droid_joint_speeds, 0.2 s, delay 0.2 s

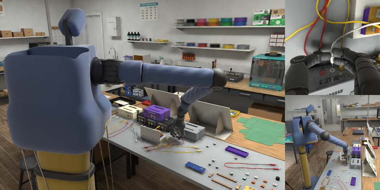R joints 74 82 -109 108 -43 -7 55, 571 -570 31, 20 18 -96, 55 79 26, 2, tips 0 -14 158, 15 6 161, -15 14 161. Torso joints 906. Base. Camera -1070 -643 890, 93 19 -30, 20 -98 -1

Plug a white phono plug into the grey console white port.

[0.00, 0.00, 0.00, 0.00, 0.00, 0.00, 0.00, 1.00, 0.000, 0.000, 0.000, 0.000, 0.000, 0.000, 0.000, 0.000, 0.000, 0.000, 0.000, 0.000, 0.00]
